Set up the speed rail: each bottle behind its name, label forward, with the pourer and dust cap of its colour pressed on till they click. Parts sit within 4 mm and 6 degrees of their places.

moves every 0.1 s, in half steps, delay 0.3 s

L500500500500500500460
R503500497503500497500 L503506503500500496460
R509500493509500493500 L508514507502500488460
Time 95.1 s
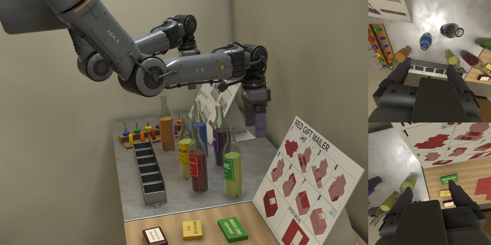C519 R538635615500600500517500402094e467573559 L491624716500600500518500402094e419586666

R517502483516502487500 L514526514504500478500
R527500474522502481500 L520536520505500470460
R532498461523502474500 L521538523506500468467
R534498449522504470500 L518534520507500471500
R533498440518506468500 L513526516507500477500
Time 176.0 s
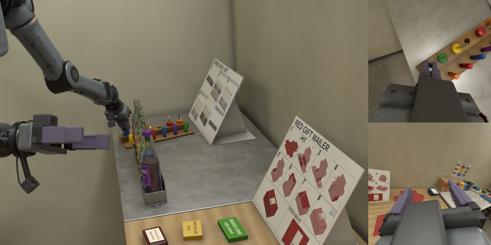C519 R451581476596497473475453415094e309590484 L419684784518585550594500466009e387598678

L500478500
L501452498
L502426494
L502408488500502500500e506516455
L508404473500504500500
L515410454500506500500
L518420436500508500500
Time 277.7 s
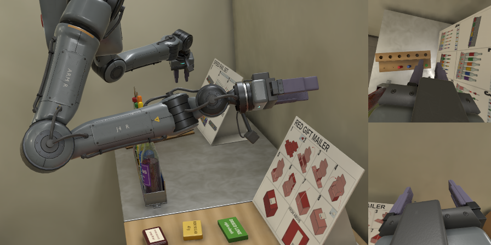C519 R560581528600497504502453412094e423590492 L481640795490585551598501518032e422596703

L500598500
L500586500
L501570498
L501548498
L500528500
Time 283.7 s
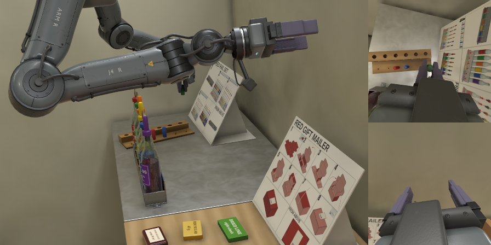C519 R560552528600497504502453412094e423560492 L481649795491585552598500518015e433567702

L481478461500516500500
L467470436500526500500
L460460420500532500500
L453456414500536500500
L454454412500536500500
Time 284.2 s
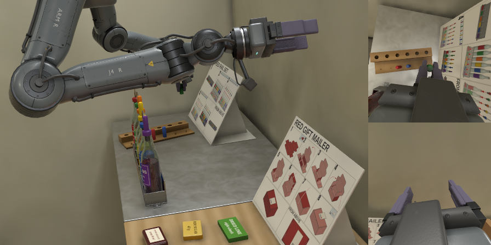C519 R560552528600497504502453412094e423560492 L479646790494585553599500512015e425570698

L454452412500536500500e402488425
L454454412500538500500
L455460410500538500500
L456464408500538500500
L454464406500538500500
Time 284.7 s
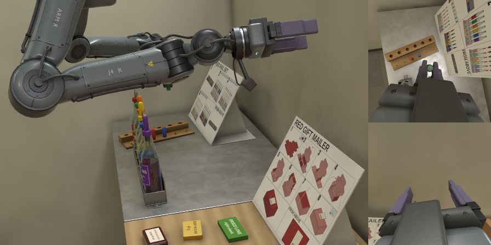C519 R560552528600497504502453412094e423560492 L468634767511585552598500479015e396571678

L453466405500538500500e426448436
L453466405498538499500e425438444
L454468408498538499500e430432448
L459474416498534499500e440434454
L467482430500528500500e466450449
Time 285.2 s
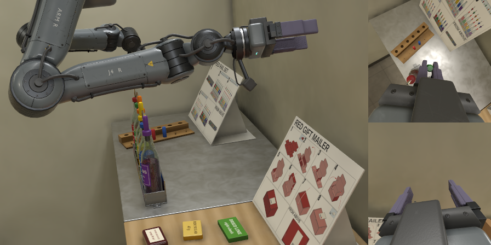C519 R560552528600497504502453412094e423560492 L455623742528584545584501446015e375561657

L477496453500518500500e491476452
L487508472500510500500e505494464
L494506487500506500500e506500483
L499502497
hold
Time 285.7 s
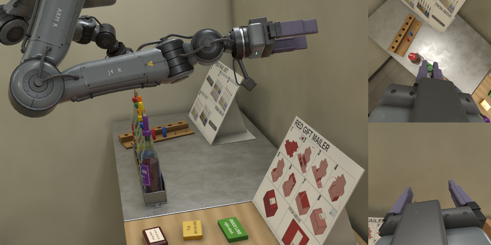C519 R560552528600497504502453412094e423560492 L445617722540585536566500425015e363547643

hold
hold
L498504499
L497514497498500499500
L499526497
L500538500
